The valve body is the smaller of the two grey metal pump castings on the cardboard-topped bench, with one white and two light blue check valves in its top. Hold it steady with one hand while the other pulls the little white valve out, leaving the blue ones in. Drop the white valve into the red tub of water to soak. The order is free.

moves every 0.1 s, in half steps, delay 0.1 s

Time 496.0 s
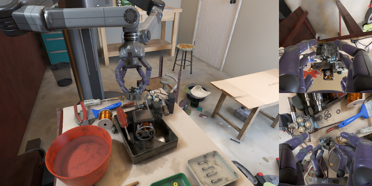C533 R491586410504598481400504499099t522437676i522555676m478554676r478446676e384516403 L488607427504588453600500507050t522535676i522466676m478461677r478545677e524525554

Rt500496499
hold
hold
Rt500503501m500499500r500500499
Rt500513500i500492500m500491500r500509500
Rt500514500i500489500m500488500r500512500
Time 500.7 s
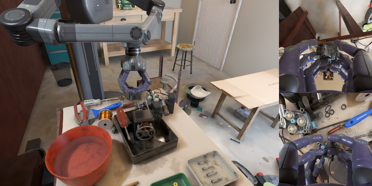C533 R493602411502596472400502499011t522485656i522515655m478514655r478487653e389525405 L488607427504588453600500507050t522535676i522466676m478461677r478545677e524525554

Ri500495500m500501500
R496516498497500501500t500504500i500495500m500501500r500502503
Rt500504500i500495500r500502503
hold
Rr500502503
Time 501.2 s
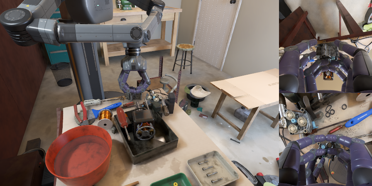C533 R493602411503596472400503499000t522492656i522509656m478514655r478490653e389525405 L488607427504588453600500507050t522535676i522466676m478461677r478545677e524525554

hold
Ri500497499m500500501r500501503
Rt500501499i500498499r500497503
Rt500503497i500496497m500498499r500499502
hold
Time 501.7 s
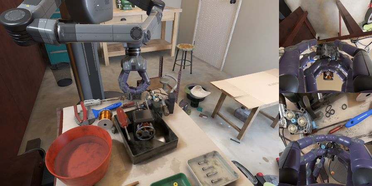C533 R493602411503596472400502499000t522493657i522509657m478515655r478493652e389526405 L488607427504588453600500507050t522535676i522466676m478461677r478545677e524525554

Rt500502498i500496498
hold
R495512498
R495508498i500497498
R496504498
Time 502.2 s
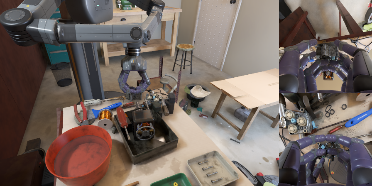C533 R493603411502596472400502499000t522493656i522508656m478513654r478492653e389525405 L488607427504588453600500507050t522535676i522466676m478461677r478545677e524525554

R499500497
R499498497t500501498i500498498
R499496497
R498494499t500501499
R500492500i500498499
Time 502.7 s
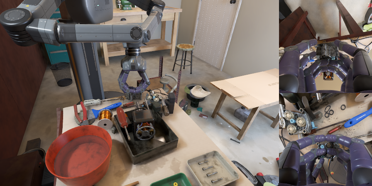C533 R492602411502596471400502499000t522492655i522508655m478513654r478492654e389525405 L488607427504588453600500507050t522535676i522466676m478461677r478545677e524525554

R500488500
R500484500
R500482500
R502480501
R500480500
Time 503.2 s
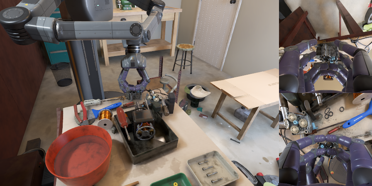C533 R492599411502596471400502499000t522492656i522508655m478513654r478492654e388524405 L488607427504588453600500507050t522535676i522466676m478461677r478545677e524525554

R500482500
R500488500
hold
hold
R502504501500490500500
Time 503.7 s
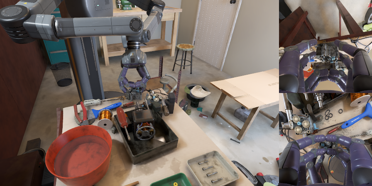C533 R492595411502596471400502499000t522492656i522508655m478513654r478492654e388523404 L488607427504588453600500507050t522535676i522466676m478461677r478545677e524525554

R503508503500480500500t500500499i500500499r500498500
R503510503500486500500t500495500i500504500m500501501r500496501
R502512501t500492500i500508500m500502501r500494501
R500514500i500507501m500502501r500495501
R500514500
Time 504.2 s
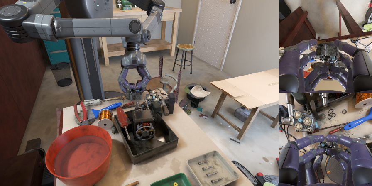C533 R493597411505596471401502490005t522487656i522512655m478513655r478489655e388522404 L488607427504588453600500507050t522535676i522466676m478461677r478545677e524525554

R500512500m500501501
R500512500
R500510500t500501500i500499500
R499510502
R499508502
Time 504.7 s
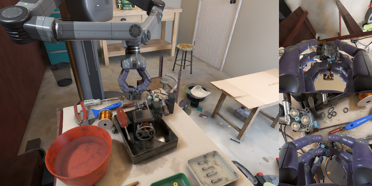C533 R493601411505596471401502490013t522484656i522516656m478515656r478486656e388523405 L488607427504588453600500507050t522535676i522466676m478461677r478545677e524525554

R500508500
R500510500r500499501
R498512499
R498514499
R498514499r500497503
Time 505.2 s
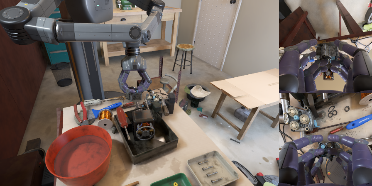C533 R493602411505596471401502490011t522485656i522515656m478515656r478487654e388524405 L488607427504588453600500507050t522535676i522466676m478461677r478545677e524525554

R498514499r500497504
hold
Rm500501502
hold
Rt500504500i500496500m500498502r500501503
Rt500505500i500495500m500497502r500503502
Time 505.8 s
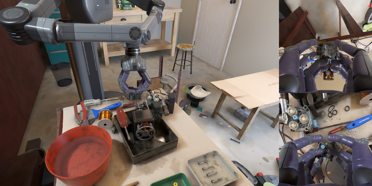C533 R493603411505596472401502490011t522485656i522515656m478514654r478486654e388524405 L488607427504588453600500507050t522535676i522466676m478461677r478545677e524525554

Ri500495500m500497501
Rt500504500i500495500m500501501r500504501
Rt500503500i500495500r500499501
Rt500504500
Rt500499500i500499499m500498500r500501501
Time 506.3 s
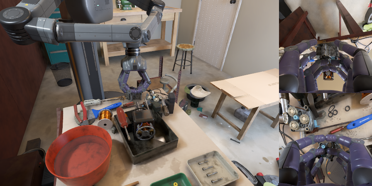C533 R493603411505596472401502490000t522491656i522508656m478513655r478489654e388524405 L488607427504588453600500507050t522535676i522466676m478461677r478545677e524525554

Rt500500499i500498498m500498500r500502500
Rm500498500
Rt500501499i500497498m500497500r500503500
Ri500498499m500498500r500502500
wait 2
R496510498
R496506498
R498504499
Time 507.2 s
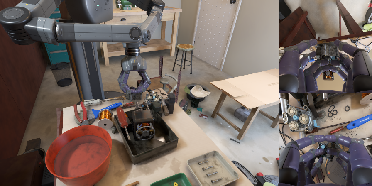C533 R493603411505596472401502490000t522491655i522508656m478513654r478488654e388524405 L488607427504588453600500507050t522535676i522466676m478461677r478545677e524525554

R498502499
R498498499
R498496499
R500494500
R500492500
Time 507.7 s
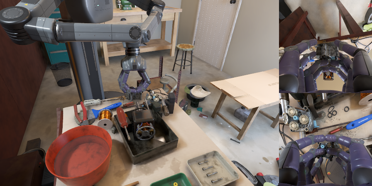C533 R493602411505596471401502490000t522491655i522508656m478513655r478488655e388524405 L488607427504588453600500507050t522535676i522466676m478461677r478545677e524525554

R499488502
R499482502
R500480500
R501482498
R500482500
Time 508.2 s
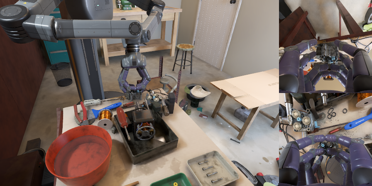C533 R493598411505596471401502490000t522491655i522508656m478513655r478488655e387522404 L488607427504588453600500507050t522535676i522466676m478461677r478545677e524525554

R500482500
R500488500
hold
hold
R499488493 Lt500506500i500493500m500540485r500454485
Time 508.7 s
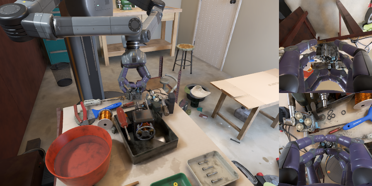C533 R493595411505596471401502490000t522491655i522508656m478513655r478488655e387521404 L488607427504588453600500507050t522535676i522466676m478461677r478545677e524525554

R494476484502500501500 Lt500515500i500485500m500531489r500462488
R490462474 Lt500522500i500478500m500522493r500471492
R488454468504500502500 Lt500520500i500480500m500516495r500478494
R485442460506500501500 Lt500517500m500514496r500482496
R480438450506500501500 Lt500512500m500512497r500486497
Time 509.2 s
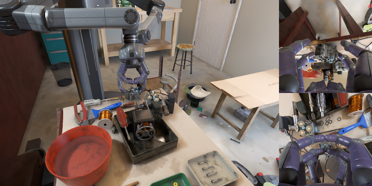C533 R490586405504596473401502490000t522491655i522508656m478513655r478488655e384515402 L488607427504588453600500508096t522558676i522443676m478456676r478542676e524525554

R475444432506500501500 Lm500509498r500490498
R470456419506500501500 Li500499500m500506499r500494499
R466476409506500501500 Lm500503500r500497500
R464492402 Lt500500499m500500501r500501500
R463500401504500502500 L500500500t500498500m500497501r500504500
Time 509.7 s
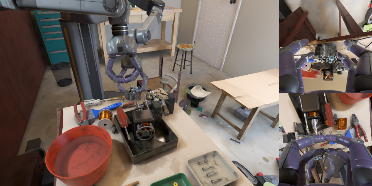C533 R482574384504598478401502490000t522491655i522508656m478513655r478488655e375497402 L488607427504588453600500507107t522566676i522439676m478454675r478543676e524525554

R463500401506500501500 Lt500497500m500495500r500507500
R463500401 Lt500496500m500493500r500509500
R462500403504500500500 Lt500497500m500489500r500513500
R464500403504500500500 Lm500490500r500511500
R464502402504500502500 L499498502m500493500r500508500
